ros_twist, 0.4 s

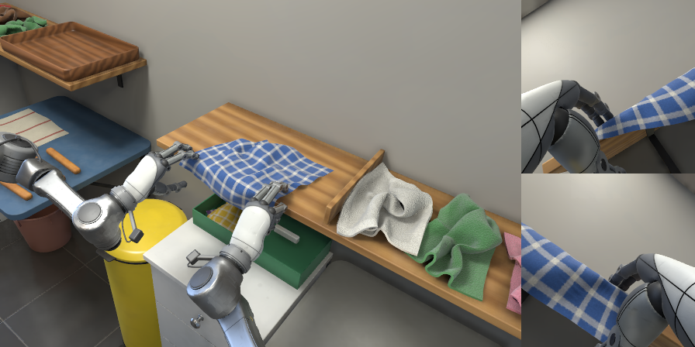R 701 -176 1047, 93 14 -34, 33 4 94, 78, tips 11 4 134, 26 98 135, 7 98 135, -11 43 70. L 644 50 1052, 94 -3 -34, -34 0 -94, 66, tips 12 -10 134, 26 -92 135, 7 -92 135, -11 -43 71. Base. Camera 162 -572 1637, 62 51 -60, 67 -74 7

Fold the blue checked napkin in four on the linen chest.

right_twist: {linear: {x: 0.017, y: 0.002, z: 0.002}, angular: {x: -0.01, y: -0.01, z: 0.09}}
right_gripper: {position: 0.078}
right_thumb: {thumb_x: 0.000, thumb_y: 0.000, thumb_z: 0.000}
right_index: {index_x: 0.000, index_y: 0.000, index_z: 0.000}
right_middle: {middle_x: 0.000, middle_y: 0.000, middle_z: 0.000}
right_ring: {ring_x: 0.000, ring_y: 0.000, ring_z: 0.000}
left_twist: {linear: {x: -0.010, y: -0.004, z: 0.001}, angular: {x: 0.00, y: 0.00, z: 0.11}}
left_gripper: {position: 0.065}
left_thumb: {thumb_x: 0.000, thumb_y: 0.000, thumb_z: 0.000}
left_index: {index_x: 0.000, index_y: 0.000, index_z: 0.000}
left_middle: {middle_x: 0.000, middle_y: 0.000, middle_z: 0.000}
left_ring: {ring_x: 0.000, ring_y: 0.000, ring_z: 0.000}
cmd_vel: {linear: {x: -0.001, y: 0.000}, angular: {z: -0.002}}
